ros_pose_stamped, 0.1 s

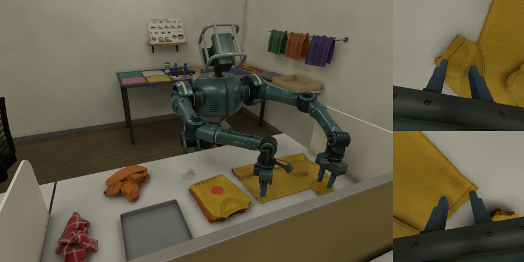R 575 -37 41, 3 1 -100, 84 -54 2, 37. L 625 241 41, 2 -6 -100, -100 -7 -1, 37. Base. Camera 1192 -552 706, -83 30 -46, 34 94 0
right_pose: {position: {x: 0.5748, y: -0.0368, z: 0.0413}, orientation: {x: 0.876, y: 0.482, z: 0.013, w: 0.003}}
right_gripper: {position: 0.0374}
left_pose: {position: {x: 0.6254, y: 0.2411, z: 0.0408}, orientation: {x: 0.729, y: -0.684, z: 0.026, w: 0.015}}
left_gripper: {position: 0.0375}
base: {forward: 0.0000, left: 0.0000, turn_left: 0.000}

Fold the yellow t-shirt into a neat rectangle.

right_pose: {position: {x: 0.5735, y: -0.0382, z: 0.0413}, orientation: {x: 0.840, y: 0.542, z: 0.009, w: 0.004}}
left_pose: {position: {x: 0.6241, y: 0.2423, z: 0.0409}, orientation: {x: 0.683, y: -0.730, z: 0.021, w: 0.012}}
base: {forward: -0.0001, left: 0.0000, turn_left: 0.000}
